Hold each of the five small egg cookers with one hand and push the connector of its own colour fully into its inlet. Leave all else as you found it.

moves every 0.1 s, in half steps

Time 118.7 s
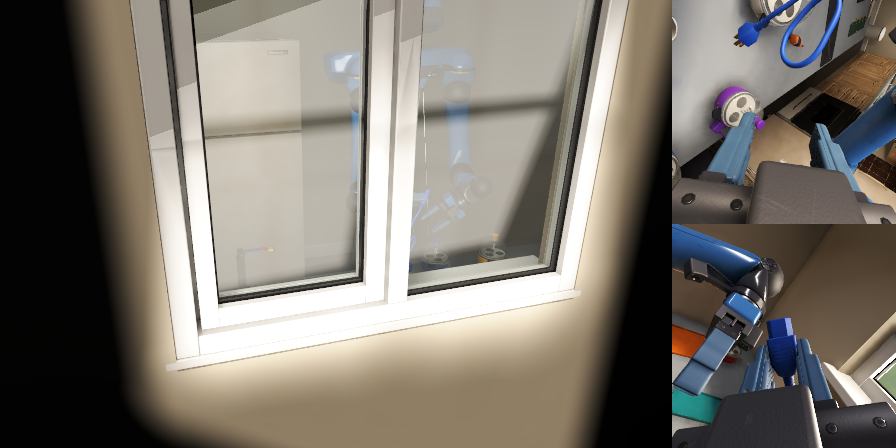C523 R581666701600496496494426433026e529688781 L586698716425566508435425507056e630674790

R583514553485468539500 L531586582455536481500
R577516554484468540500 L533580586455540481500
R572516555483470542500 L537572591454544478500
R566514556480472542500 L540564596456546476500
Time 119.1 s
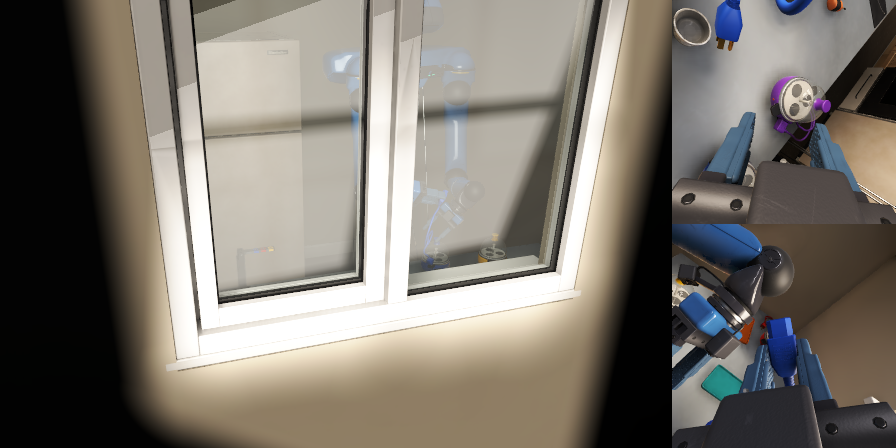C523 R599670712595527518532423445026e534686775 L593716735438578502433446551056e630685812

R564522554479474541500 L543556600459548474500
R564536552479474541500 L545546604462550474500
R562558548477476540500 L547536608465554473500
R558580543477476537500 L550526607468556473500
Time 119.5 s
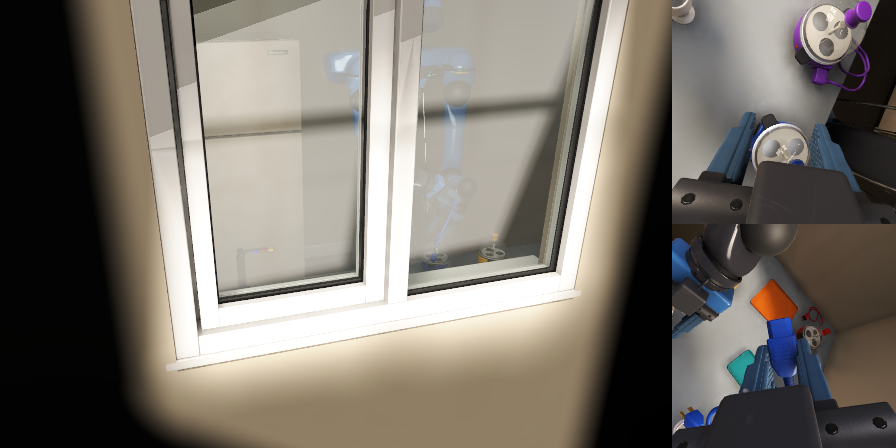C523 R613679724577558528564431468026e542684772 L603727758455589498452478585056e630690838

R552594544478474536500 L546514598472552473500
R545596548476472535500 L538504582479544478500
R535594551473470535500 L524500553489530485500
R527590553473468535500 L510500521495514494500
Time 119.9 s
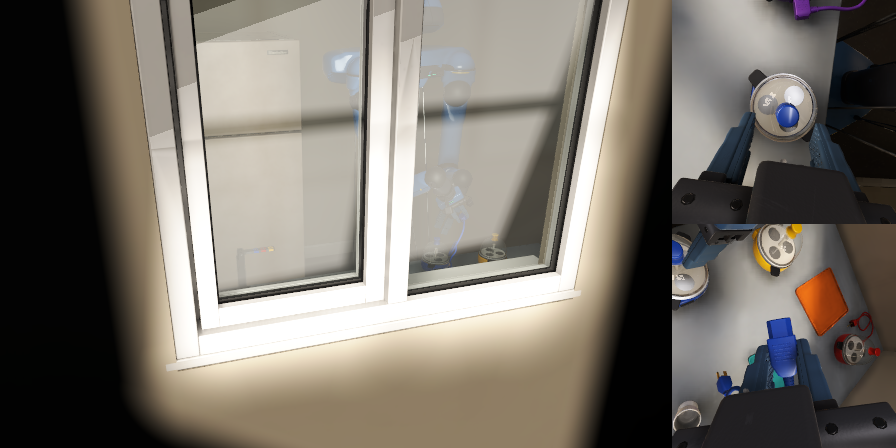C523 R623700735551581529585447496026e549685776 L611728776469595494481499598056e631688858

R519578547476468532500 L502502504
R511562540480472525500
R505536525487482515500 L498500499
R500512510
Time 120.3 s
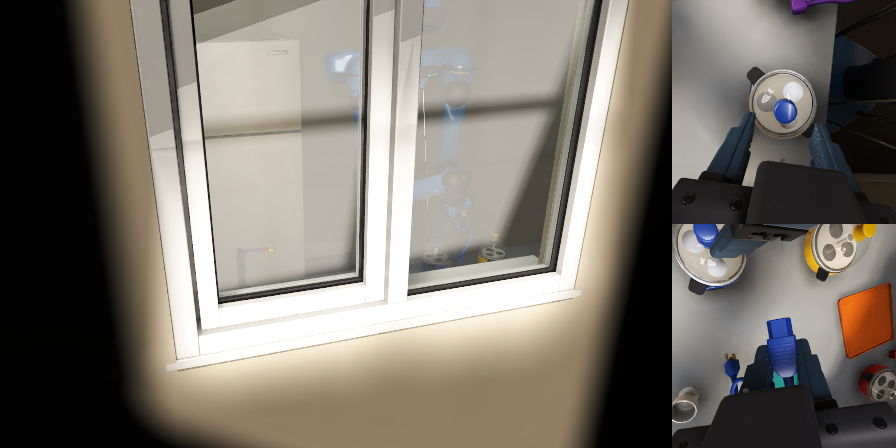C523 R626714743529593524592466521026e552685780 L612729777469595494482500598056e631688858

R499500502499500502500
hold
hold
hold
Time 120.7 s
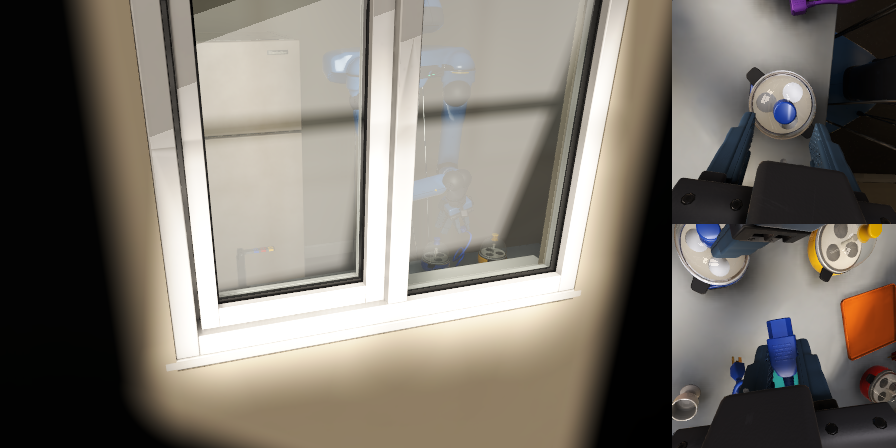C523 R626714744528593523592467521026e553685780 L611729777469595494482500598056e631688858

hold
L500500500
L498500499
hold
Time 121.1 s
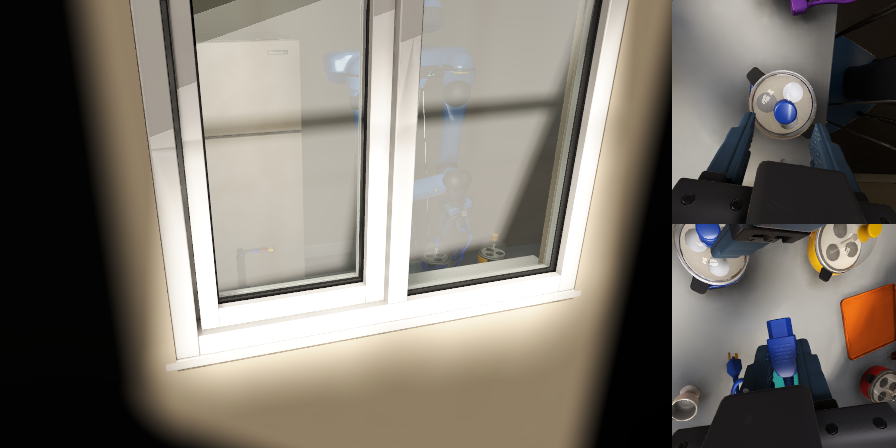C523 R626714744529593523592466521026e553685780 L611729776469595494482500598056e631688858

hold
hold
hold
hold
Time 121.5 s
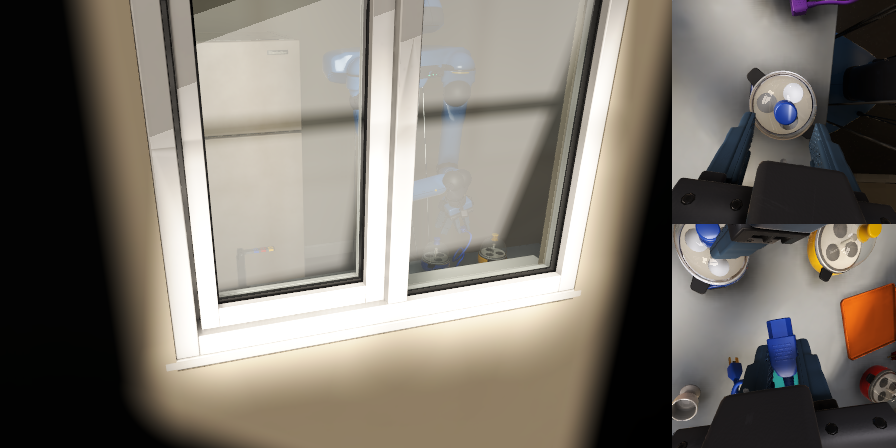C523 R626714744529593523592466521026e553685780 L611729776469595494482500598056e631688858

hold
hold
hold
hold
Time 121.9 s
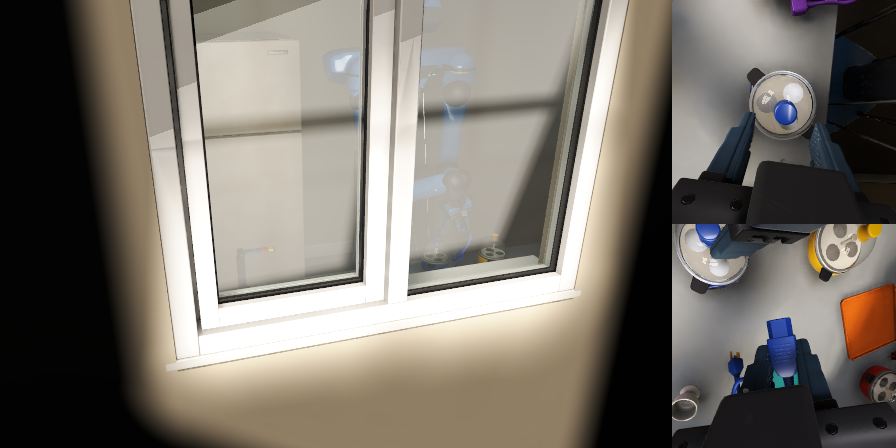C523 R626714744529593523592466521026e553685780 L611729776469595494482500598056e631688858

hold
hold
hold
hold
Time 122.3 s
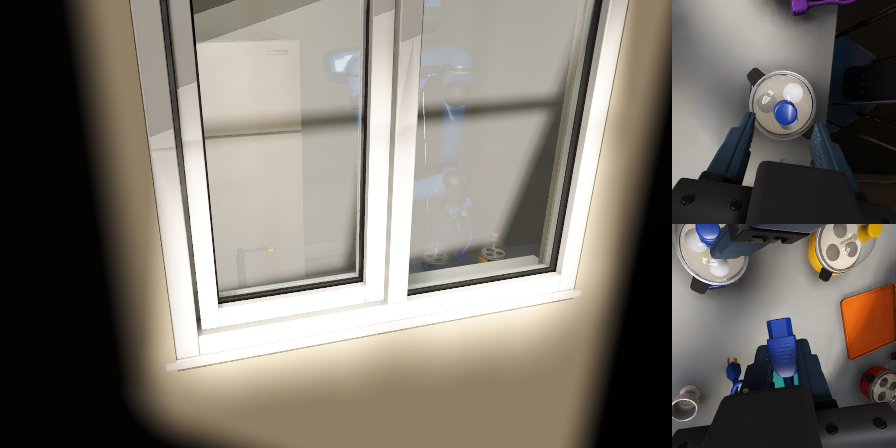C523 R626714744529593523592466521026e553685780 L611729776469595494482500598056e631688858

hold
hold
hold
hold
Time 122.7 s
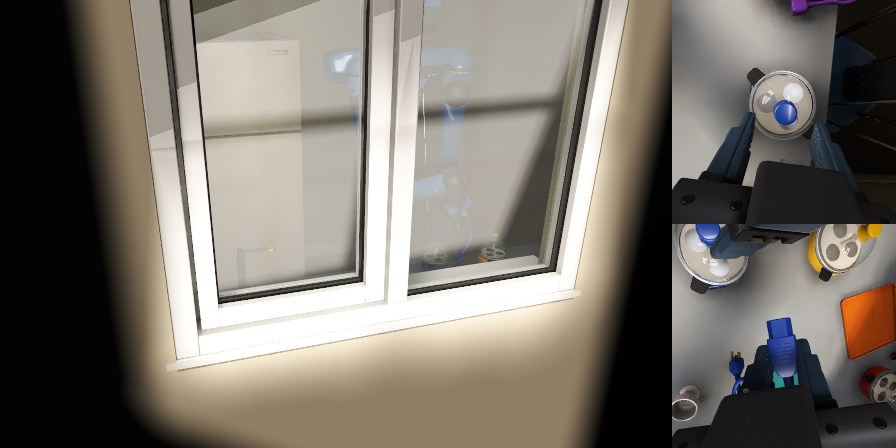C523 R626714744529593523592466521026e553685780 L611729776469595494482500598056e631688858

hold
hold
hold
hold
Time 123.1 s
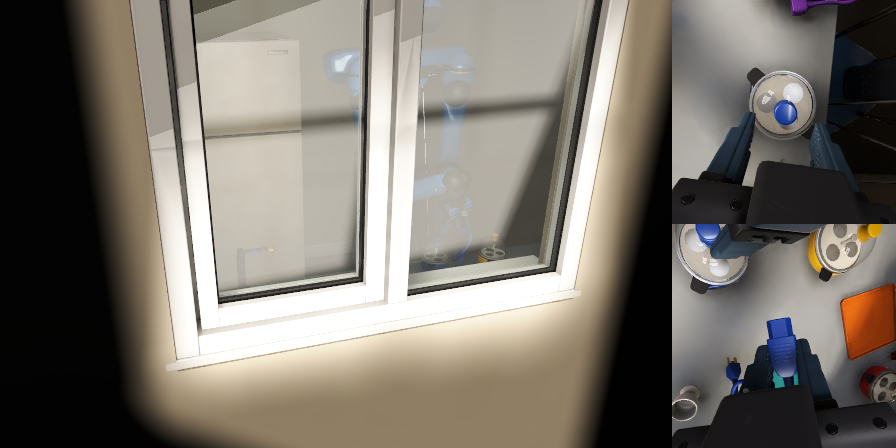C523 R626714744529593523592466521026e553685780 L611729776469595494482500598056e631688858

hold
hold
hold
hold
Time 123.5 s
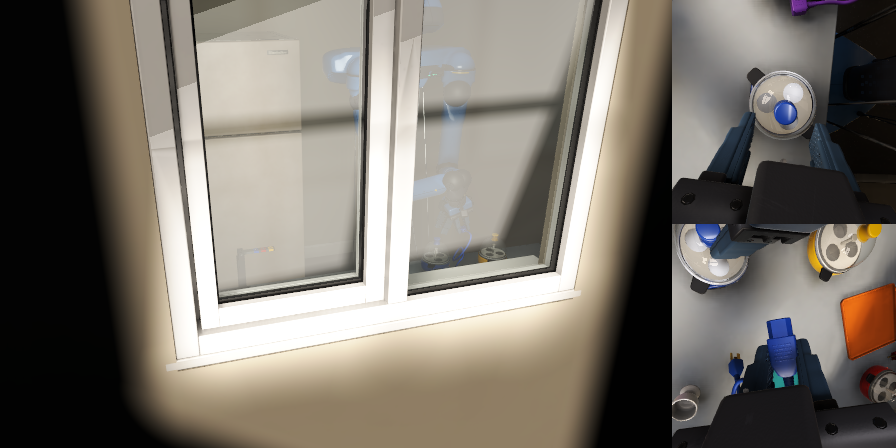C523 R626714744529593523592466521026e553685780 L611729776469595494482500598056e631688858

hold
hold
hold
hold
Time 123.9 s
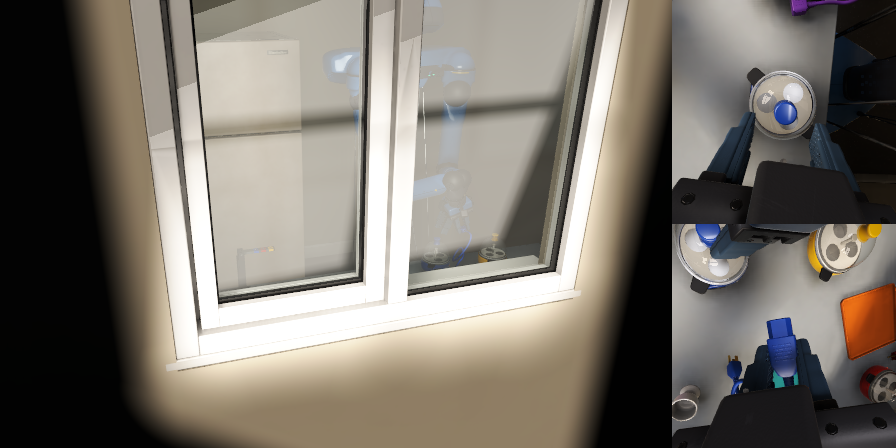C523 R626714744529593523592466521026e553685780 L611729776469595494482500598056e631688858

hold
hold
hold
hold
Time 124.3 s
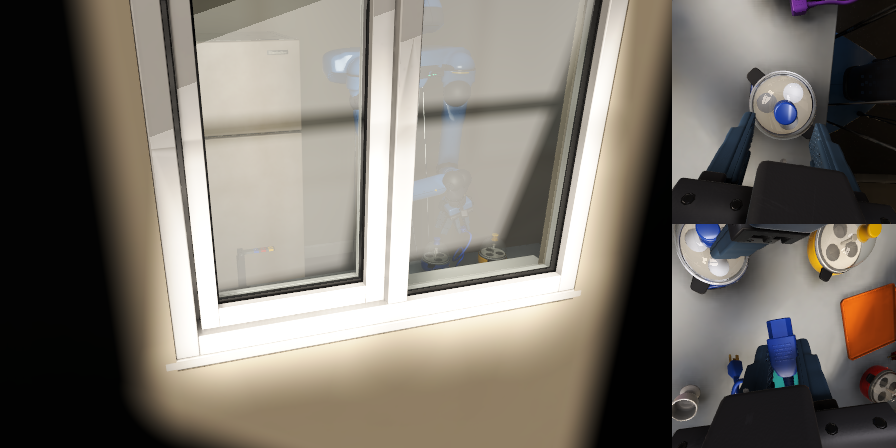C523 R626714744529593523592466521026e553685780 L611729776469595494482500598056e631688858

hold
R504524501503500507500 L494524501501498498500
R510554502509500516500 L486546503501496498491
R510574507514498522500 L484552501500496500500
